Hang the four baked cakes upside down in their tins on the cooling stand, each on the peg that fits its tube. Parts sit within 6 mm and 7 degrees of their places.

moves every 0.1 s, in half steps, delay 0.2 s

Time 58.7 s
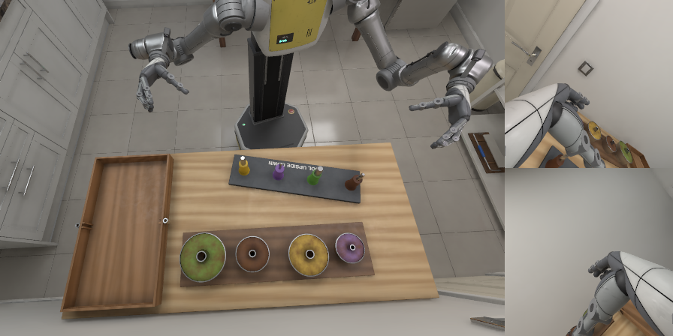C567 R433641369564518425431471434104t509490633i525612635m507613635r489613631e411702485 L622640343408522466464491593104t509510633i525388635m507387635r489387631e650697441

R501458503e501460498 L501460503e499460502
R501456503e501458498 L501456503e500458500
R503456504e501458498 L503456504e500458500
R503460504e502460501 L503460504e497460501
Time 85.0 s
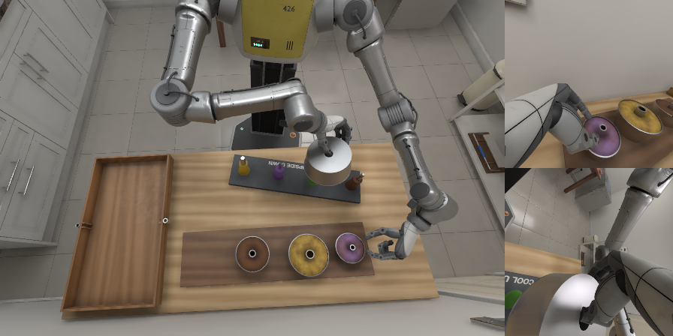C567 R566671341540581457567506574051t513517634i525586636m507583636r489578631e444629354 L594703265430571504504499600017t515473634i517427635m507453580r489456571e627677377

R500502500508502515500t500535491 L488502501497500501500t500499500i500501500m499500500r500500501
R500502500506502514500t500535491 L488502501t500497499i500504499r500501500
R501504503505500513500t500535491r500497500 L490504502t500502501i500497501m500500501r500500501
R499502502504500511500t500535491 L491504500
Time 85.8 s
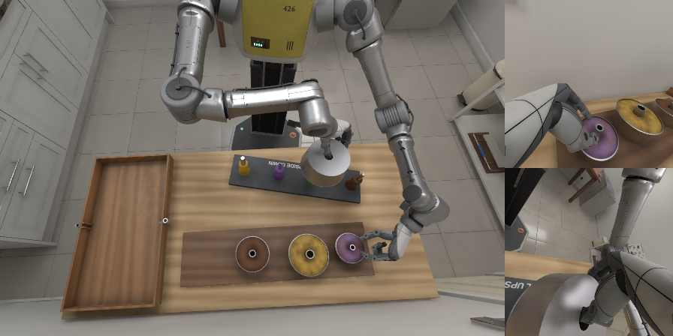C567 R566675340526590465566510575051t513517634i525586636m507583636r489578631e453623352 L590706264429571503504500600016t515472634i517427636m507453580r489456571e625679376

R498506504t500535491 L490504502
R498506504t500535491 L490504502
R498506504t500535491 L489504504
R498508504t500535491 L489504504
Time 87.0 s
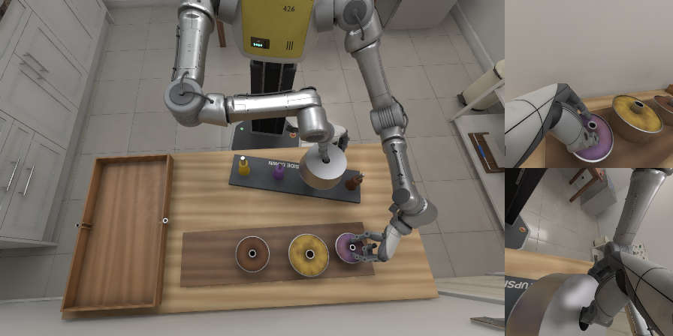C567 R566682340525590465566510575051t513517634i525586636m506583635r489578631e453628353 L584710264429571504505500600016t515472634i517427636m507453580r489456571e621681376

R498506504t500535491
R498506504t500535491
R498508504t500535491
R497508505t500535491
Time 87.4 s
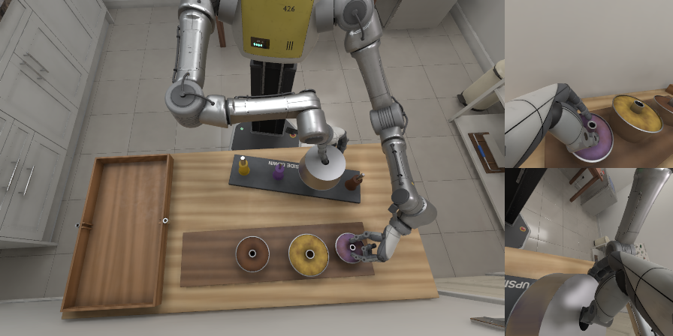C567 R566685340525590465566510575051t513517634i525586636m506583635r489578631e453629353 L584711264429571504505500600016t515472634i517427636m507453580r489456571e621681376

R496506505t500535491
R496506503t500535491
R498508504t500535491
R498508504t500535491
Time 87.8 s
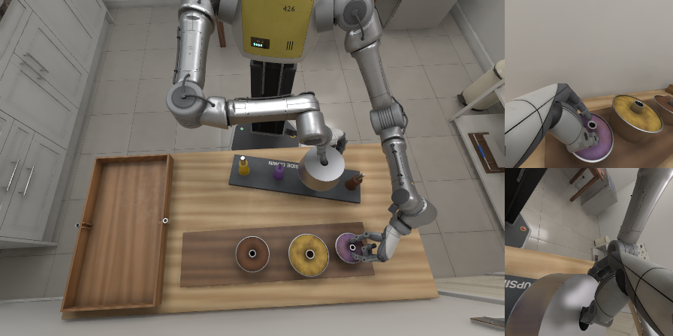C567 R566687340525590465566510575051t513517634i525586636m506583635r489578631e453631353 L584711264429571504505500600016t515472634i517427636m507453580r489456571e621681376

R498508504t500535491
R496512503t499535491
R497498501500500500500t499536491i498478496
R497498501t499536491
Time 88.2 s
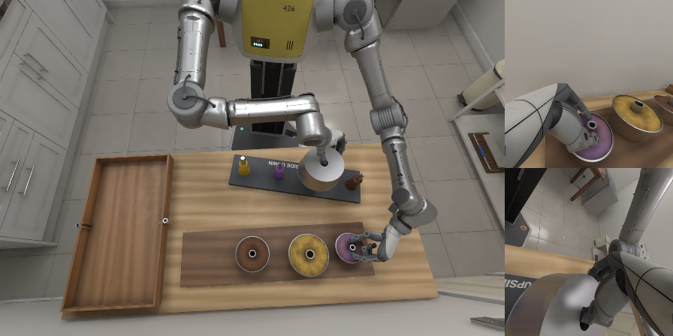C567 R566688340526590465566511575051t513517634i525585636m506583635r489578631e454632353 L584710264429571503505500600016t515472634i517427636m507453580r489456571e621681376

Rt499536491
Rt499536491r500498499
Rt499536491
Rt499536491
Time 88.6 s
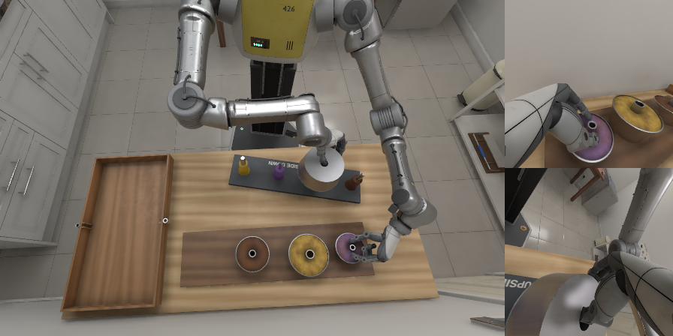C567 R566688340525590465566510575051t513517634i525586636m506583635r489578631e454632353 L584711263429571504505500600016t515472634i517427636m507453580r489456571e621681376

Rt499532492i498480496m500488496r500497500 Lt500498500i499501500
R496498503t499515498i499491499m500495499r500499500 Lt501494500i500505500
R496496503t500499500i500501500m500500501r500501500 L498498504t501494500i500506500
Rm500501500 Lt501494500i500506500
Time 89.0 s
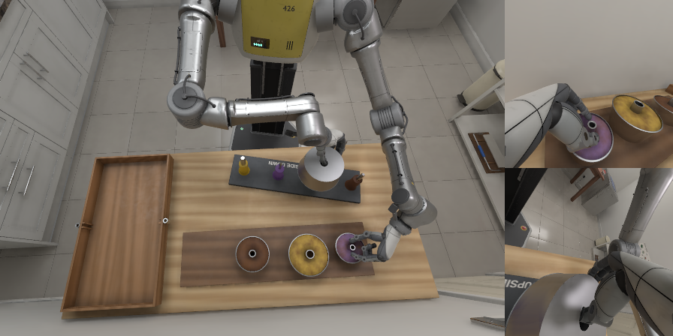C567 R566688340525590465566511575051t513517634i525586635m506583635r489578631e454632353 L584710264429571504505500600015t515471635i516427636m507453580r489456571e621681376

R498496504i500501500r500501500 Lt501495500i501506500
R498492504t500500499m500501499r500501500 Lt501495500i501506500
R496490505t500499500i500502500m500502500r500502500 Lt501496498i501506498m500500499
R495482506t499495500i500506500m500506500r500507500 Lt501490496i501511496m500500497r500500497
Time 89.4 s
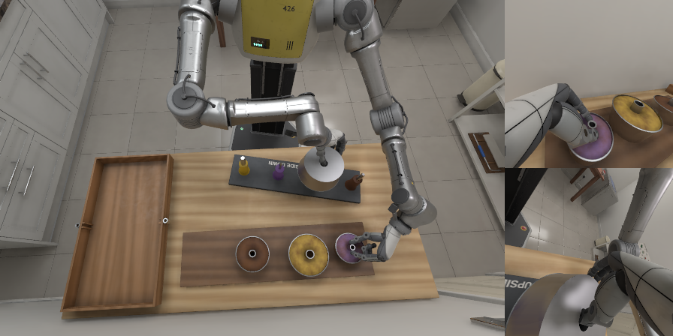C567 R566688340525590465566510575056t513514634i525588636m506585635r489579631e453632353 L584711264429571504505500600006t516465635i517433636m507453581r489456571e621681376

R494470508t499491500i500508500m500508500r500513500 L498498504t501484494i502516494m500500496
R493464510t499493500i500506500r500512500 Lt501483495r500500497
R493462510t500498500i500502500 Lt502484495m500500497r500500497
R497470507i500499500 Lt501484495m500500497r500500497
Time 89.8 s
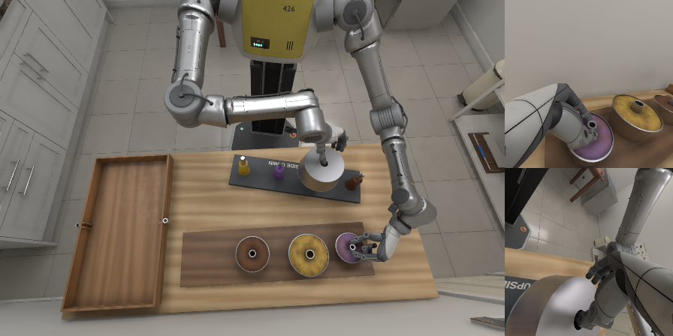C567 R565683341525590465566511575068t512508634i525594636m506591635r489589631e453630353 L584711264429571504505500600005t516465634i517435635m507453577r489456569e621681376

R497482505i500498500 Lt501484495m500500497r500500497
Rt500501500 Lt501484495m500500497r500500497
Lt501484495m500500497r500499497
Lt501484495m500500497r500499497
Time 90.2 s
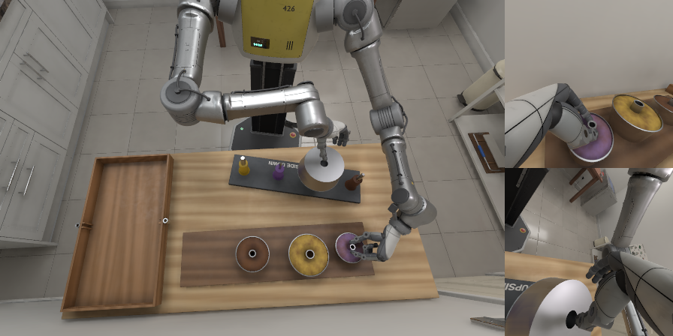C567 R565678342525590465566511575070t512508634i525594636m506593635r489594631e452626353 L584711264429571504505500600005t516464634i517435635m507453574r489456565e621681376

Lt501484495m500500497r500499497
Lt501484495m500500497
Lt501484495m500499497r500499498
Lt501484495r500498499
Lt501484495
R498500504 Lt501484495
Lt501484495
Lt501484495
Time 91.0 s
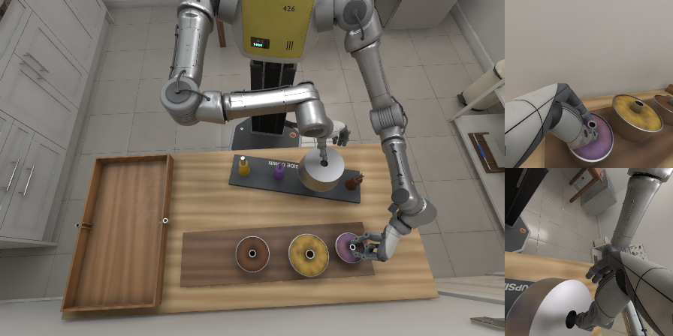C567 R565679342525590465566511575069t512508634i525593636m506593635r489594631e452626353 L584711264429571504505500600005t516464634i517435635m507452568r489453560e621681376

Lt501484495
Rt500498500i500502500m500503500r500503500 Lt501484495
R498494504t499495500i500506500m500506500r500506500 L498494504t501484495
R496490503t499492500i500509500m500509500r500509500 L498490504t501484495
R493480505t498490500i500510500m500510500r500510500 L498480504t501484495
R489468508t498489500i500508500m500511500r500510500 L496470503t501484495
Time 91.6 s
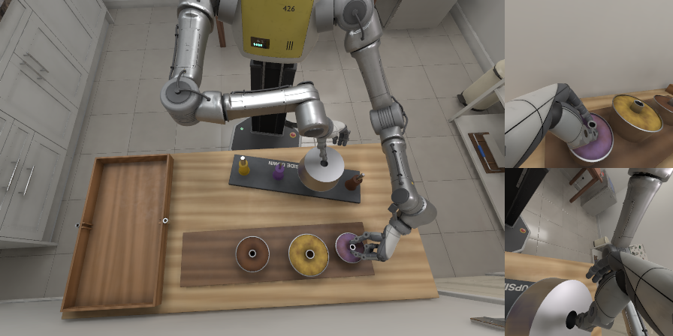C567 R565678342525590465566511575073t511506634i525596636m506596635r489596631e452626353 L584711264429571504505500600005t516464634i517435635m507452568r489453560e621681376

R486454506497500501500t498490499i500506500m500510500r500509500 L494452504t501484495
R478448500492498503500i500505500r500506500 L491438505500502500500t501484495
R470446494482496505500i500504500 L486424506500504500500t501484495
R462448486472494507500t500499500 L480414508500506500500t501484495
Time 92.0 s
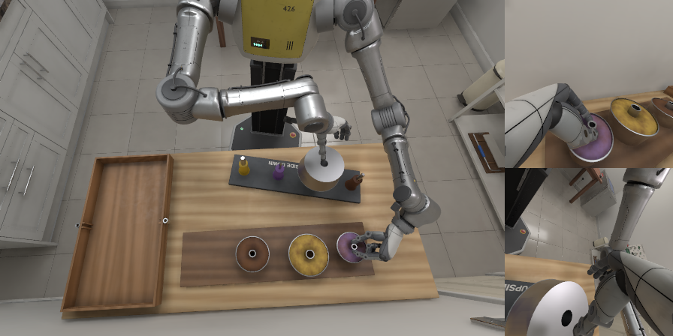C567 R563672342525590464565511575099t509493634i525607636m506609635r489609631e450623352 L584705264429571503505500600005t516464634i517435635m507452568r489453560e623680376

R459456480462492510500i500501500r500501500e476442504 L472408511500506500500t501484495
R455464474452492512500 L465408512500506500500t501484495
R452472470447492512500 L460410514499506502500t501484495
R449478469447490512500 L455410516499508502500t501484495
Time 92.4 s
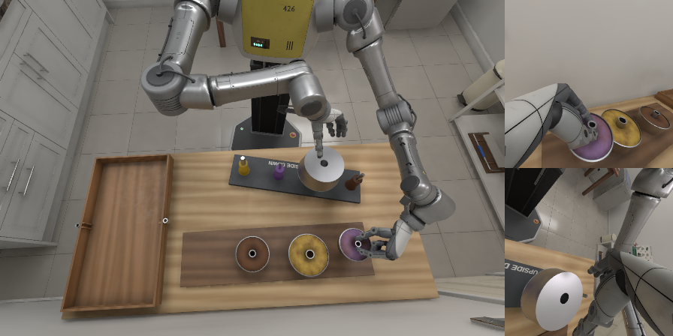C567 R556662338523582448561529574104t509490633i525610636m506612635r489612631e444612353 L580688265430571506508500600005t516464634i517435635m507452568r489453560e625676373

R446482469447490512500 L451414519500508500500t501484495
R446484469447490514500 L448414520500506500500t501484495
R444486469445492513500 L445418522500506500500t501484495
R444488469445492513500 L444420524500508500500t501484495
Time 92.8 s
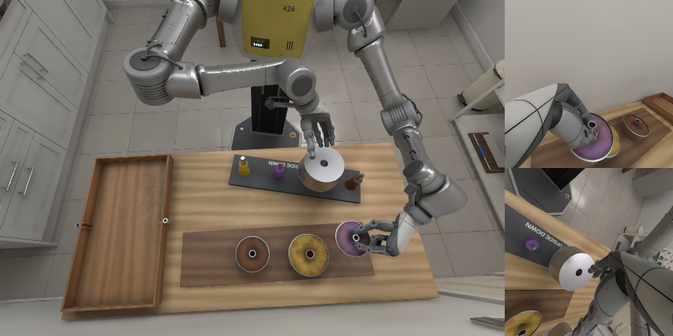C567 R545656330522558422553560560104t509491633i525612635m506612635r489612631e437605355 L571670268430571509513500599005t516464634i517435635m507452568r489453560e625670369

R443490470445492513500 L441422525502508501500t501484495
R441492471445492513500 L439426526502506501500t501484495
R438492472445492513500 L436428527499506502500t501484495
R438492472444492515500 L433428528499508502500t501484495
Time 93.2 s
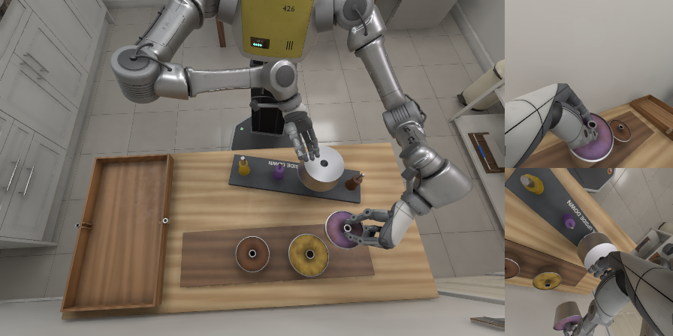C567 R534652322523525406543584533104t509491633i525612635m506612635r489612631e428607357 L559653272431571513518500598005t516464634i517435635m507452568r489453560e623665363

R438490472442492514500 L432430530500508500500t501484495
R436492471442492514500 L432432530500506500500t501484495
R433492472441492516500 L429434532500506500500t501484495
R433490472441492516500 L428436534500506500500t501484495
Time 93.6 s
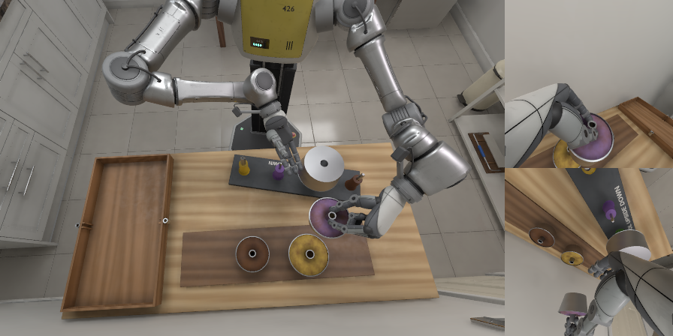C567 R521649315529488405533594498104t509491633i525612635m506612635r489612631e417615361 L546638278431571516522500597005t516464634i517435635m507452568r489453560e619659357

R433490474441492516500 L428438534500508500500t501484495
R432490476440492518500 L428440534499508502500t501484495
R432488476440492518500e451526541 L427444536499506502500t501484495
R432486476440490518500e458514537 L425446537500506500500t501484495
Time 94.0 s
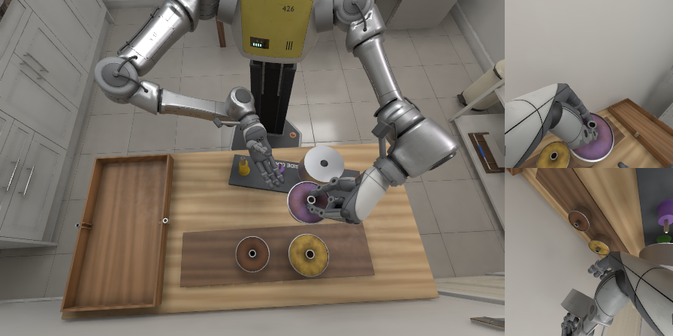C567 R508645309537453420524588459104t509491633i525612635m506612635r489612631e405624369 L530625284432571519527500596005t516464634i517435635m507452568r489453560e611652350

R431482478440490518500e464510534 L424448539500506500500t501484495
R432480480440492518500e473500525 L424454539500506500500t501484495
R433478483439490520500e485490513 L424458539501506503500t501484495
R438476486439490520500e494486504 L425464540501508503500t501484495
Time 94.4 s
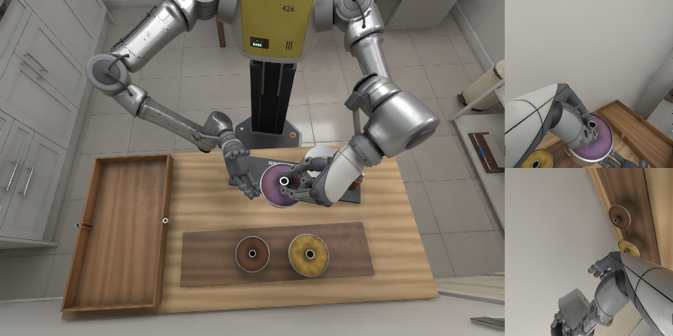C567 R494641304549429449518565426104t509491633i525612635m506612635r489612631e395628377 L514614291433571522531500595005t516464634i517435635m507452568r489453560e602645344

R443472488441490521500e506482492 L432472536500508500500t501484495
R453468491444490520500 L438480532500506500500t501484495
R465468494450492516500 L449488527499504502500t501484495
R479472499461494512500 L463494522499504502500t501484495
